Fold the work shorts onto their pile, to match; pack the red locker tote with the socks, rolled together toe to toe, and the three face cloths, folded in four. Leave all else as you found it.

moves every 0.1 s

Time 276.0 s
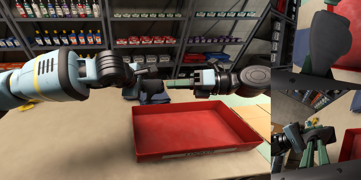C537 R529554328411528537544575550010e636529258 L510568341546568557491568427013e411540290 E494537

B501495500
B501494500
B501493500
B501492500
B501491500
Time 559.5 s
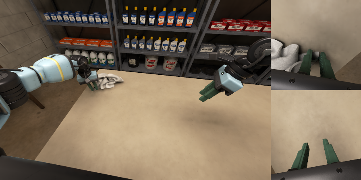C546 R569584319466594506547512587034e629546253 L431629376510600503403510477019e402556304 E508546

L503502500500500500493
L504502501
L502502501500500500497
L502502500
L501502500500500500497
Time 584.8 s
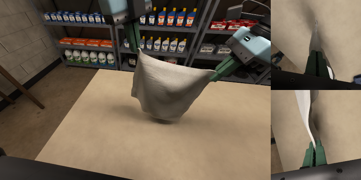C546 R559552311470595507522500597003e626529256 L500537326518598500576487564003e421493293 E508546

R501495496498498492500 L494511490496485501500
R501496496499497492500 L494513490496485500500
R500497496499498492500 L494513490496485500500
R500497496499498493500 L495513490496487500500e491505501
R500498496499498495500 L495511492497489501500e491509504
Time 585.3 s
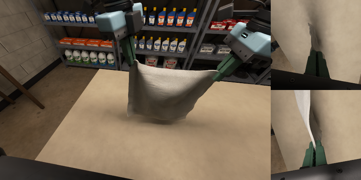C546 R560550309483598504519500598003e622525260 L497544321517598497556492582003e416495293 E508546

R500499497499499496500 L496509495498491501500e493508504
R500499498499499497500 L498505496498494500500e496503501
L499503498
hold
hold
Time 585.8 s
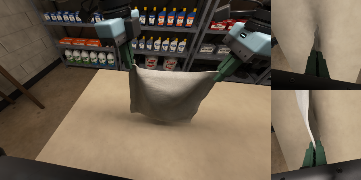C546 R560550308486599502518500598003e621524260 L496546319517598497550494586003e414497294 E508546

hold
hold
hold
hold
hold
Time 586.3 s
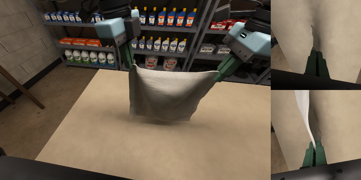C546 R560550308486599502518500598003e621524260 L496546319517598497550494586003e414497294 E508546

hold
L500500500500499500500
hold
hold
hold
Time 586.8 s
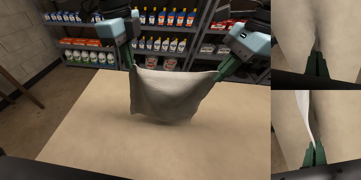C546 R560550308486599502518500598003e621524260 L496546319517598497550494587003e414497294 E508546

hold
hold
hold
hold
hold
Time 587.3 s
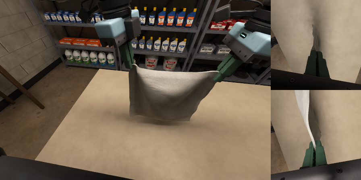C546 R560550308486599502518500598003e621524260 L496546319517598497550494587003e414497294 E508546

hold
hold
hold
hold
hold
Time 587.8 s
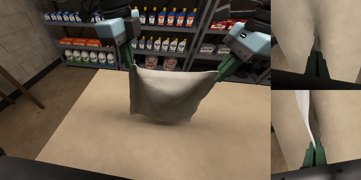C546 R560550308486599502518500598003e621524260 L496546319517598497550494587003e414497294 E508546

hold
R500500500500500500500
hold
hold
hold
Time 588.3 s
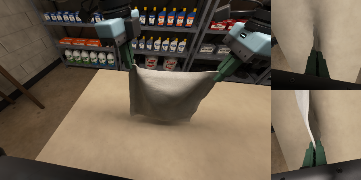C546 R560550308486599502518500598003e621524260 L496546319517598497550494587003e414497294 E508546

hold
hold
hold
hold
hold
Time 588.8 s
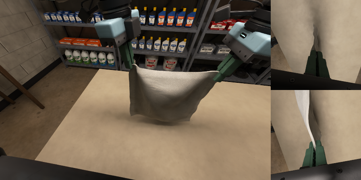C546 R560550308486599502518500598003e621524260 L496546319517598497550494587003e414497294 E508546

hold
hold
hold
L500500499
R500502496 L498502496
R501505492 L496504493
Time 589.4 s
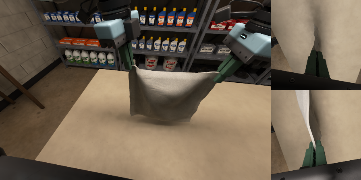C546 R560551307486599502518500598003e621524260 L495547318517598497550494587003e413497294 E508546

R502509489 L495507491
R502513489 L495510491
R502518493 L496514495
R502520499 L497516500
R502519510501500500500 L500516510500500500500
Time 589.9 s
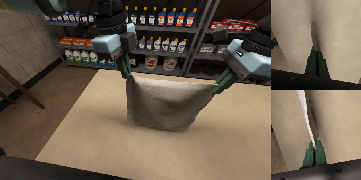C546 R561559304486599503518500598003e625528257 L493553316517598497550494586003e410499294 E508546

R503516519 L503514518
R504514522e496503506 L504514522
R504513522501499500500 L504514523501500500500
R503513521502499499500 L504514521
R503514520502500499500 L504513520
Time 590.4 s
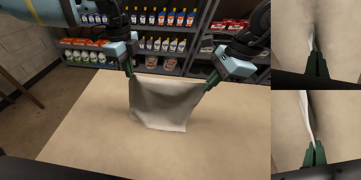C546 R563566314487599504518498598003e623531261 L495560326517598498550493586003e414504298 E508546

R503514521502500500500 L504513521
R504514520502500500500 L504514521
R503514520502500500500 L504514520501500500500
R503513519502500500500 L503514519
R503514519502500499500 L503514520
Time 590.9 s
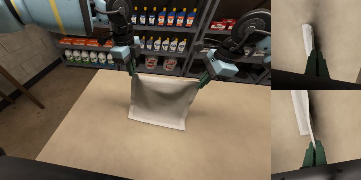C546 R565574326487599507518495598003e620535264 L497569338517599498550493586003e419509302 E508546

R503514519503500499500 L503515520501499499500
R503515519 L504515519
R503515518502500500500 L503515519501500500500
R503515518 L504515519
R503515518502500500500 L504515519
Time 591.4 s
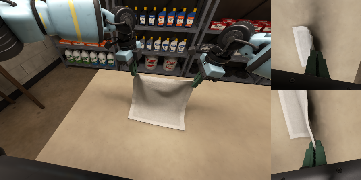C546 R567582336488599510518492598003e617539268 L499577349517598499550492586003e425516306 E508546

R503514518503500500500 L503516519
R503515518 L503516519501500499500
R503516518502500499500 L503516519
R503515518502499499500 L503515519501500500500
R503515517503499499500 L503515519
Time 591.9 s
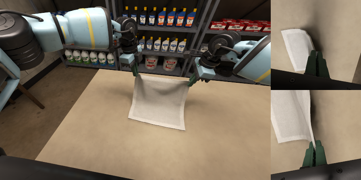C546 R568590345488598513518489598003e613543272 L501585359518598500550491586003e432523309 E508546

R503515517503500500500 L504516518501499500500
R503515518502500500500 L504516518
R503516518502500500500 L503516519501500500500
R503516517503500499500 L503516519501500500500
R503515517 L503516518
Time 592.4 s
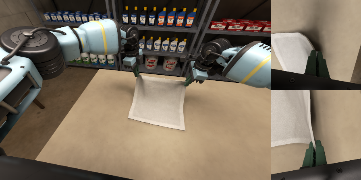C546 R570599355489598517518485597003e609547275 L503594369518598501550490586003e441531310 E508546

R502513515502500500500 L503514516501500499500
R502512512502500500500 L502512513
R502508509 L502508510501500500500
R501506506 L502505507
R500503503501500500500 L501503503
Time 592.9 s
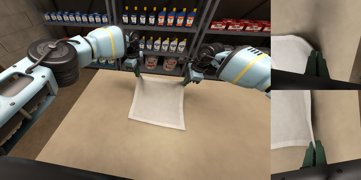C546 R571604360489598519518484597003e605549278 L504598374518598502550489586003e449538310 E508546

R500501501 L500502501501499500500
hold
hold
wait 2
L500499500
R499497497501500499500 L499497498
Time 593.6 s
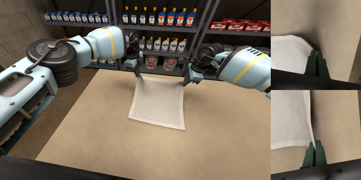C546 R571604360489598519518483597003e605550278 L504599374518598503550488586003e449538310 E508546

R499494493503500499500e511494493 L498495495
R498491488505500499500e517493489 L498492492
R498490484506500500500e520494486 L498491488
R497491482507500499500 L497492486501500500500
R496494480507500499500 L496495483
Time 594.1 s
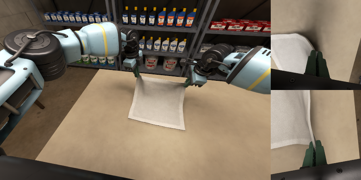C546 R569599352491595529517473595003e613547272 L503595369518598504550487586003e441532311 E508546

R496498478507500499500 L496497481501500500500
R496499477507500499500 L496499479502500499500e478484498
R496500476507500499500 L496500478
R495500476507499499500 L495501476501500500500
R495501477507499499500 L495500476502500500500
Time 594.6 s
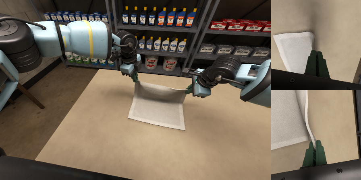C546 R567599340493591542516460590003e623547262 L500595357519598507550484585003e429525309 E508546

R496502477507500499500 L495502476
R496504477507500499500 L496504477501500500500
R496505478506500499500 L496506478501500500500
R496508479505500499500 L496508478
R496511479505500499500 L496511478501500499500
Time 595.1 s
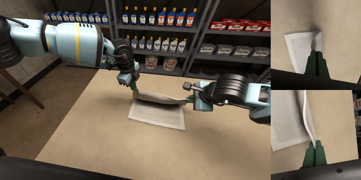C546 R565602328495585552515449585003e628550255 L498598345519598510549482585003e421521307 E508546

R497513480505500499500e507505489 L496515478
R497514481505500499500 L496515479501500500500
R497514482505500499500 L496515481501500500500
R496515482505500500500 L496516482501500500500
R497516483504500500500 L496517482501500500500
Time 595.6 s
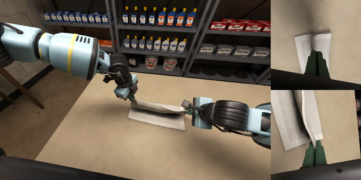C546 R563609318496580559515442580003e631554250 L495606334520597512549480585003e418521306 E508546

R497517484503500499500 L497518482
R497518485503500499500 L497519484501500500500
R497519487503500500500 L497521485
R498519490503500500500 L498522487
R499518493503500499500 L498522489
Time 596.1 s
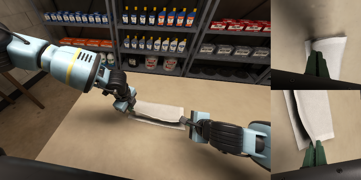C546 R561618312497578563514438577003e632561246 L494616327520597513549479584003e417524307 E508546

R499516495e499507499 L499520493501500500500e496519503
R499514497501500500500e499505500 L499517495e493524503
R500510499501500500500 L499513497e493520502
R500507499501500500500 L499509498e495514501
R500503500 L500504499
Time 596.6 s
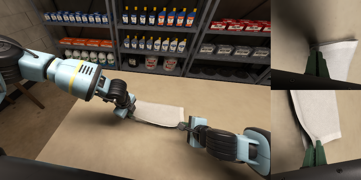C546 R561625310497576565514436576003e631564246 L493625324520597514549478584003e415533309 E508546

hold
hold
hold
R500497501 L500496502
R500493502500500500500 L501492504
R501489504 L501486507
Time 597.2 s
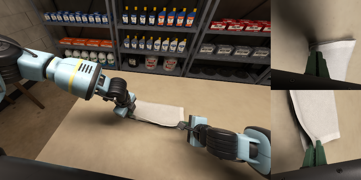C546 R561624311497576565514436576003e631564246 L494623324520597514549478584003e415533308 E508546

R501487506499500500500 L501483509
R502484507498500500500 L502480511
R502482509498500500500 L503480513
R502482511497500500500 L503479515499500500500
R502482513496500501500 L503479516
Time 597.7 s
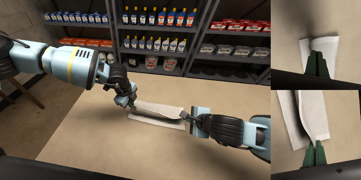C546 R562615315497579562514439578003e631559248 L495613331520597513549479584003e415529308 E508546

R503481515496500501500 L503480516499500500500e503491499
R503482516497500501500 L503482517e506492500
R504484517496500500500e497486509 L504482518499500500500
R504485518495500500500 L504483519
R504484520495500501500 L504482521499500500500
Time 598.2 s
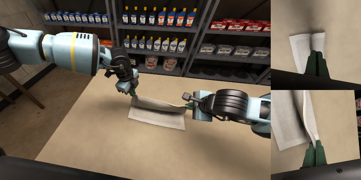C546 R564605324496584554515447583003e630551252 L497601341520597511549481585003e417525307 E508546

R503487520494500501500 L504485521498500500500
R504487521494500501500 L504486522
R504489522495500501500 L504488522499500500500
R504493523494500501500 L504492523499500500500
R504495524494500501500 L505497524498500500500
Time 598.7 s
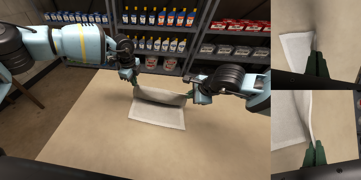C546 R566600336494589545516457589003e626548258 L499595353519598508550483585003e423526309 E508546

R505497527493500501500 L505500527
R505499528493500501500 L505500528499500501500
R504500522494500501500 L503501522499500501500
R502500512 L502502512499500500500
R499502497502500500500e502498498 L500504498
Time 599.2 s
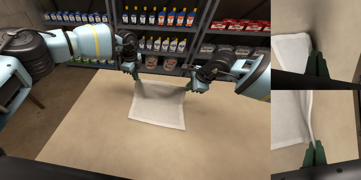C546 R568599346492593537516465592003e619547266 L501596363519598505550486586003e433531310 E508546

R498505484506500499500 L498505487502500500500
R497507476508501499500 L496508479503500500500
R495508473508500499500 L496509476503500499500
R495510474507500499500 L495511478
R496511477507500499500 L496511481501499500500
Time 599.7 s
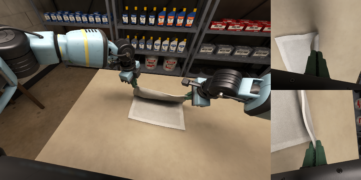C546 R566603335494587549516453587003e626549258 L499600354520598509550482585003e424529310 E508546

R496512479507500499500 L497510483502500500500
R496512479507500499500 L497510483
R496513480506500499500 L496512483501500500500e493496498
R496514481506500499500 L497514484e494497498
R497516481505500499500 L497517484501500500500
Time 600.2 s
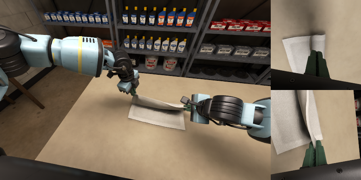C546 R564611323496580560515442580003e630554252 L497608344520597512550480584003e420528309 E508546

R496518482504500499500 L496520483501500500500
R497519484503500499500 L496521483
R497519485503500499500e501510495 L497520484501500499500
R498518486503500500500e501509495 L497520485
R498517488502500500500 L497520485
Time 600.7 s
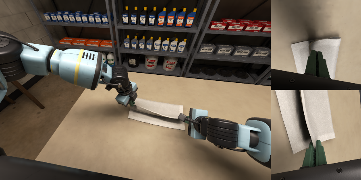C546 R562620315497577564514437576003e631560248 L495618335520597513550478584003e417531309 E508546

R499514491 L497518486
R498511493501500500500 L499514489
R498508495 L499511492
R499506496 L499508494
hold
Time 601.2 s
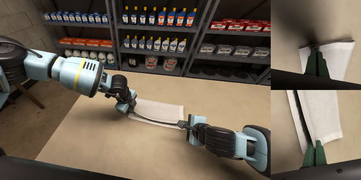C546 R561625312498576565514436576003e631564247 L495625330520597513550478584003e417534309 E508546

L500501499
L500500500501500500500
hold
hold
R500500500501500500510 L500500500500500500504
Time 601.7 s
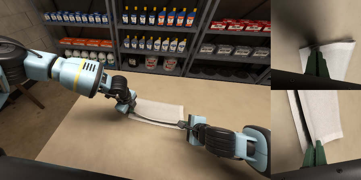C546 R561625312497576564514436576003e631564247 L495625330520597514550477584003e417535309 E508546

R500499499501500500509 L500500500500500500509
R500498499 L501499499
R499497499500500500509 L501498499500500500511
R499497499 L500497499
R500496499500500500514 L499497498500500500508
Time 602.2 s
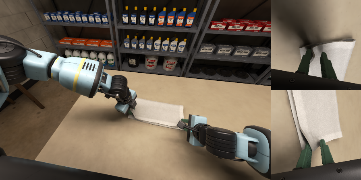C546 R561624311497576565514436575027e631564246 L495624329520597514550478584030e417534309 E508546

R501496499 L499497498
R502497499 L498496498499500500500
R506498499499500500500 L494495498
R510497498498500500500 L491495498498500501500
R513498497498500500500 L489496497
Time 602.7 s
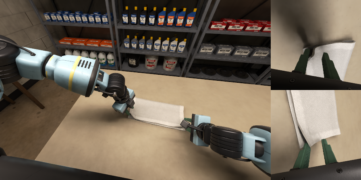C546 R564622310497577564514437577028e633562244 L492622328520597512550480584031e414533308 E508546

R513499497 L489496498499500500503
R511499497499500500500 L490497498499500500500e493495497
R508499498 L493497499
hold
L499500500
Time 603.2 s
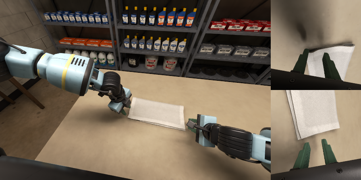C546 R569622309497578563514438577028e635560239 L488620328520597511550481584034e410531307 E508546

hold
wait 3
R501498501498502502503 L499498501500501500500
R503496501497504503505 L498496501500504500503
R504493502495506505500 L496494502500506500500
R504491502494507506503 L496493503500508500500
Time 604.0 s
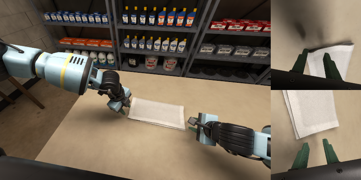C546 R569621309497580560519441579033e635559239 L488619328520597510553481583037e409531306 E508546

R505489503493509507500 L496491503501509500500
R505489503493510508503 L495491503501510500505
R505489504493510508500e501489501 L496491503501510501500
R504491503492510508504 L496492504501510501500
R503491503492510509500 L497492503501511500500
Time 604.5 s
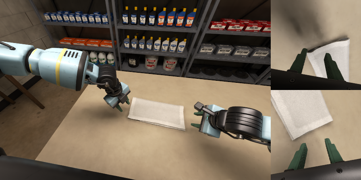C546 R572615311495587549542457580043e636554240 L485614330521598508568480570042e406529305 E508546

R502493503492510509500 L497494503500511500505
R502493503492510508500 L498494503501510500500
R502494503492510508506 L498496503501510500500
R502496502492510508500 L499497502501510501500
R501497502492510508500 L500498502501510501500
